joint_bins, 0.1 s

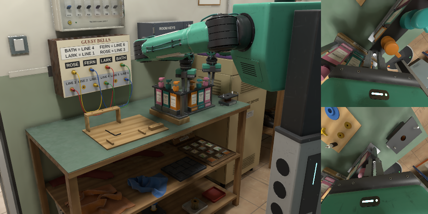R joints 74 19 -85 67 -104 84 68, 703 -95 153, 0 0 -100, -33 -94 0, 9. L joints 76 28 -91 87 -102 81 18, 628 117 153, 0 -1 -100, -66 -75 1, 17. Torso joints 751. Base. Camera -809 821 594, 88 -33 -32, -36 -93 -2

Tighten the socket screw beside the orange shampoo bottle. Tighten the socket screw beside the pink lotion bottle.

128 128 129 128 128 128 134 1 128 128 127 128 129 128 118 39 128 128 128 128
